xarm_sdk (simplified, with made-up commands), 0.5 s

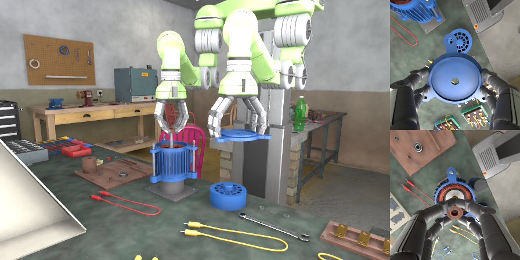R 522 -2 211, 0 0 -100, -87 49 0, 0, tips 20 -5 143, 18 7 144, -18 12 145, -18 -12 146. L 522 239 232, 0 0 -100, -85 53 0, 98, tips 18 57 148, 18 -56 147, -18 -57 147, -18 58 147. Base. Camera 1076 573 356, -75 -64 -18, -65 76 1
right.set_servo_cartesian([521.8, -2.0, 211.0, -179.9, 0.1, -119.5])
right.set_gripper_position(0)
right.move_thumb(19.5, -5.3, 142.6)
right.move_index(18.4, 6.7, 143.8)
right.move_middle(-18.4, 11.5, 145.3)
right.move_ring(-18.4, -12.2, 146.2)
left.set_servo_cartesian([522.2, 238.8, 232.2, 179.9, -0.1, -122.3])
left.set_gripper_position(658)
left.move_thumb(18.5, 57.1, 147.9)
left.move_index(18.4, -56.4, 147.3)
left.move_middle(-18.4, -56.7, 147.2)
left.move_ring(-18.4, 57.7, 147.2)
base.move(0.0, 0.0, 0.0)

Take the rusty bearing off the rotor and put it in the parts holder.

right.set_servo_cartesian([522.0, -1.5, 223.9, -180.0, 0.0, -119.5])
right.move_thumb(18.5, 5.1, 136.8)
right.move_index(18.4, -14.7, 131.2)
right.move_middle(-18.4, -14.0, 131.7)
right.move_ring(-18.4, 16.9, 130.2)
left.set_servo_cartesian([522.2, 238.7, 233.8, 180.0, -0.1, -122.2])
left.set_gripper_position(553)
left.move_thumb(17.4, 20.0, 145.0)
left.move_index(22.4, 1.6, 135.3)
left.move_middle(-14.4, 2.3, 135.2)
left.move_ring(-14.4, -4.8, 134.2)
base.move(0.2, 0.1, 0.0)
